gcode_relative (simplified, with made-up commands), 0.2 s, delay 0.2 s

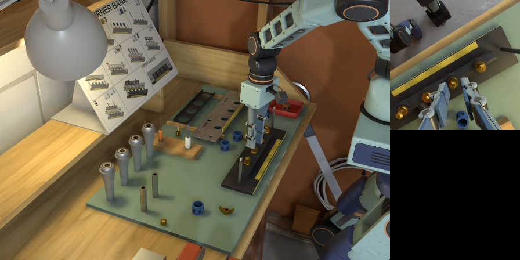R 355 90 102, 0 0 -100, 28 96 0, 24. Base. Camera 55 1199 835, 34 -78 -53, -91 -41 2

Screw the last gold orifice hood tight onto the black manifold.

G91 G1 X12.2 Y31.8 Z0.1 A-0.4 B-0.2 C22.6 S23.5
